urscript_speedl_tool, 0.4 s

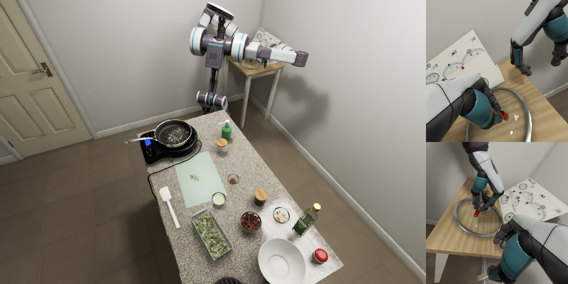R 572 1187 2264, 0 100 0, -3 0 100, 52, tips 21 22 153, 33 95 155, 9 94 154. L 446 1191 2390, 0 100 0, -88 0 -48, 0, tips 21 -47 153, 24 -69 155, 9 -54 93. Base. Camera 2128, 1 73 68, 100 -1 0

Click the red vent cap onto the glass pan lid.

speedl(in_tool([0.000, 0.000, 0.000, 0.00, 0.00, 0.00]), a=5) # right
rq_move(143) # right
set_thumb([0.000, 0.000, 0.000]) # right
set_index([0.000, 0.000, 0.000]) # right
set_middle([0.000, 0.000, 0.000]) # right
speedl(in_tool([0.000, 0.000, 0.007, 0.00, 0.00, 0.00]), a=5) # left
rq_move(255) # left
set_thumb([0.002, -0.030, -0.010]) # left
set_index([0.006, 0.030, -0.009]) # left
set_middle([0.000, 0.002, -0.008]) # left
set_base([0.000, 0.000, 0.000])
